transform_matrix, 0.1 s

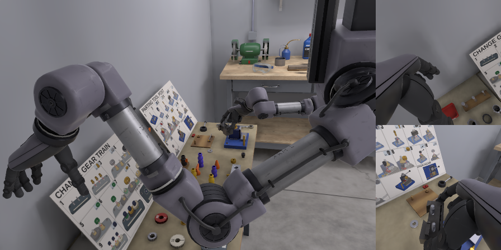R 407 -422 134, 41 28 -87, 49 -87 -5, 47, tips 13 6 124, 24 90 126, 5 45 63, -12 43 56, -28 40 51. L 592 425 437, 0 0 -100, -100 0 0, 96, tips 15 12 123, 26 -105 124, 5 -106 125, -16 -106 122, -40 -102 103. Base. Camera 209 754 759, 28 -85 -45, -96 -28 -8
right matrix: 0.769 0.494 0.407 0.407 0.407 -0.868 0.285 -0.422 0.493 -0.053 -0.868 0.134; gripper: 0.047; thumb: 0.013 0.006 0.124; index: 0.024 0.090 0.126; middle: 0.005 0.045 0.063; ring: -0.012 0.043 0.056; little: -0.028 0.040 0.051
left matrix: 0.000 -1.000 -0.001 0.592 -1.000 0.000 -0.001 0.425 0.001 0.001 -1.000 0.437; gripper: 0.096; thumb: 0.015 0.012 0.123; index: 0.026 -0.105 0.124; middle: 0.005 -0.106 0.125; ring: -0.016 -0.106 0.122; little: -0.040 -0.102 0.103
base: 0.000 0.000 0.000

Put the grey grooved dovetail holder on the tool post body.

right matrix: 0.841 0.285 0.460 0.382 0.223 -0.957 0.186 -0.458 0.494 -0.053 -0.868 0.145; gripper: 0.032; thumb: 0.019 0.036 0.120; index: 0.021 0.059 0.122; little: -0.027 0.039 0.051
left matrix: 0.000 -1.000 0.000 0.593 -1.000 0.000 0.000 0.425 0.000 0.000 -1.000 0.437
